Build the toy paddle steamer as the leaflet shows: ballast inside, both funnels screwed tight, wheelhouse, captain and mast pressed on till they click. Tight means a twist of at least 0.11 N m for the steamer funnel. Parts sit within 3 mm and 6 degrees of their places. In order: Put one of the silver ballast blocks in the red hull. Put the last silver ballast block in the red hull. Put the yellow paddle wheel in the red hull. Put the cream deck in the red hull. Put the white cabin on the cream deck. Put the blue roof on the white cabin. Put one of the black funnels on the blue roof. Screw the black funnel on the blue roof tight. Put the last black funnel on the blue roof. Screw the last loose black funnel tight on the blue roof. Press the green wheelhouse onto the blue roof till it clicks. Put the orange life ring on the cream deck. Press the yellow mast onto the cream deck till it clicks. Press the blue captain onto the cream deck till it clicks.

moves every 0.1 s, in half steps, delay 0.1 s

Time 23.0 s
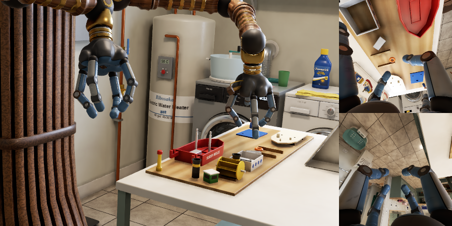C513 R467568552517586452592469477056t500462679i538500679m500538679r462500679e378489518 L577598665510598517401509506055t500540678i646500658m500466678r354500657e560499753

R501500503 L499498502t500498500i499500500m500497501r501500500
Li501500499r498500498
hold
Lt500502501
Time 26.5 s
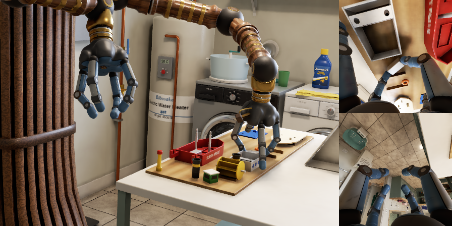C513 R467568552517586452593469477056t500462679i538500679m500538679r462500679e379489518 L579619648500599514400500499047t500533679i646500657m500466679r354500657e560516736

Lt500489494i494500505m500517491r507500506
Lt500485492i492500506m500523488r507500506
Lt500486493i492500506m500521489r508500506
L497498501500502500500i492500506m500521490r508500506
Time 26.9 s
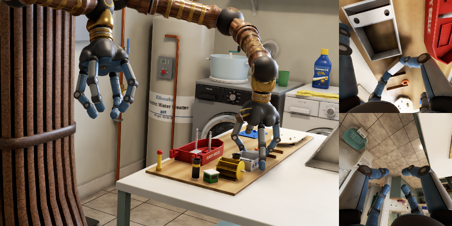C513 R467568552517586452593470477056t500462679i538500679m500538679r462500679e379489518 L579619648500599514400500499044t500532678i640500663m500468678r360500662e559516735

Li492500506r508500506
Li492500505r508500505
Li492500505r508500505
Li492500505r508500505
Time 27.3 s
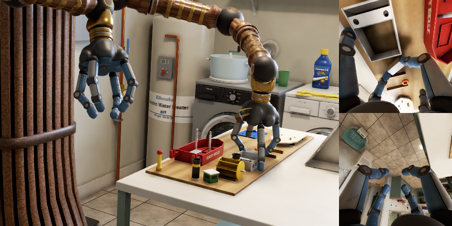C513 R467568552517586452593469477056t500462679i538500679m500538679r462500679e379489518 L579619648500599514400500500044t500532678i630500669m500468678r370500669e560516735

Li492500505r508500505
L498498504i492500505r509500505
L500488504500498500500i491500505
L500470504
